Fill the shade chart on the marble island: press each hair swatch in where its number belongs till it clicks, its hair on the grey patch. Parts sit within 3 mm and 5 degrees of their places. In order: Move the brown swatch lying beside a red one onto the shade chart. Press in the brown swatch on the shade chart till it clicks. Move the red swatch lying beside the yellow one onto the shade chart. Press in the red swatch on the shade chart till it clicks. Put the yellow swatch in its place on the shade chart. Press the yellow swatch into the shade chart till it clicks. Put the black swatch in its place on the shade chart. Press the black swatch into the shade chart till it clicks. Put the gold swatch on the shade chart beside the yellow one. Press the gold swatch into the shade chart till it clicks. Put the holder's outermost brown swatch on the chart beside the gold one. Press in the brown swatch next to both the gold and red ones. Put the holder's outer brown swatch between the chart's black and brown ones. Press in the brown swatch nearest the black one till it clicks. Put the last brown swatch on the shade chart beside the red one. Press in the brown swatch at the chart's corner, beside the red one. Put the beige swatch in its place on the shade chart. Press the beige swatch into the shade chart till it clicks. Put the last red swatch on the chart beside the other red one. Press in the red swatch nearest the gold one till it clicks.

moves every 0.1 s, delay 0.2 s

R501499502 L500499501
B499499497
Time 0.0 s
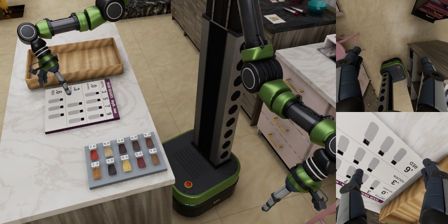C541 R374682502499600498413500550126t500425646i512574647m488574647e434617555 L581683361500600497400500492126t500575645i512426647m488426647e569629445

B498498490
B496496480
B494493470
B492491460
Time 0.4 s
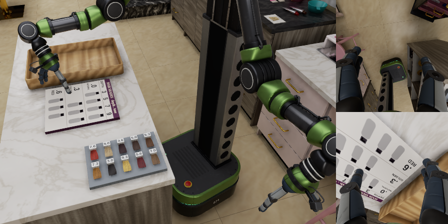C541 R373682506498600499414499552126t500425646i512574647m488574647e435617556 L578683360500600497400500494126t500575645i512426647m488426647e568629445

B490489451
B488487443
R501499501 B486486436
R501499501 B485485430
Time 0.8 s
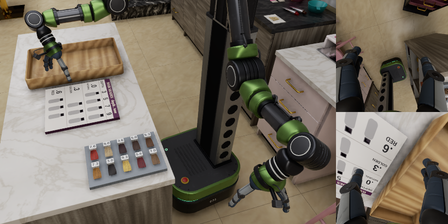C541 R370682533498600499422500562126t500425646i512574647m488574647e437618573 L554683363499600497400500507126t500575645i512426647m488426647e556629447

B484484425
B483483422
B482483420
B482483419
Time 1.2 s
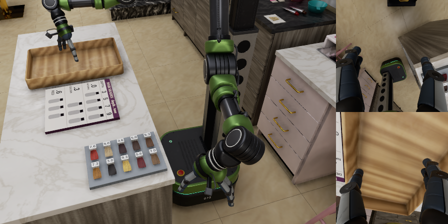C541 R372682578498600499437500577126t500425646i512574647m488574647e446617602 L516683373499600498404500528126t500575645i512426647m488426647e537629454

B482483419
L502499501 B483483421
B484484424
B485485428
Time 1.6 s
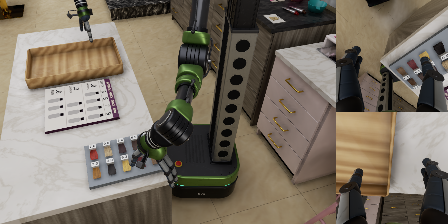C541 R387682627498600499457500590126t500425646i512574647m488574647e464617633 L477683393498600498413500550126t500575645i512426647m488426647e517629467

B486486434
B487487441
B489489449
B491490457
